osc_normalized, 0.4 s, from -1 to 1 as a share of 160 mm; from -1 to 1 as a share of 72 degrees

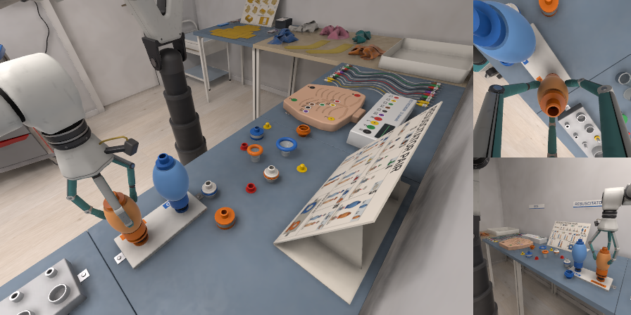R 441 -463 132, 0 0 -100, 40 -92 0, 60, tips 0 -35 199, 32 18 199, -32 19 199. Base. Camera 844 -485 540, -54 52 -67, 73 68 -6

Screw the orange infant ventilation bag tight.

[-0.002, 0.000, -0.002, 0.000, 0.000, -0.649, 0.48, 0.000, 0.000, 0.000, 0.000, 0.000, 0.000, 0.000, 0.000, 0.000, 0.000, 0.000, 0.000]
